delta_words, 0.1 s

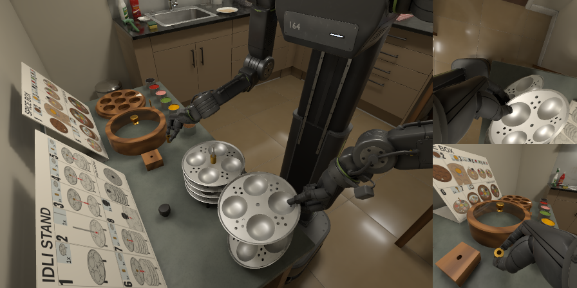R -188 563 681, -47 82 -33, -58 0 82, 9, tips 13 19 105, 14 43 105, 5 38 53, -8 36 47, -18 35 43. L 163 474 322, -91 41 6, -41 -91 0, 0, tips 12 -35 104, 19 -45 103, 5 -45 104, -9 -32 49, -18 -35 43. Base. Camera 632, -2 67 75, 100 2 0

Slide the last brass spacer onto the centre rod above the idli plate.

R right 3 up 25 near 1 ccw 6 close 9t502516496i501492496m500500500r500499501l500500500 L left 27 up 39 away 46 tipaway 3 open 1t502474487i499506497m499516490r500499500l500500500 B500500500
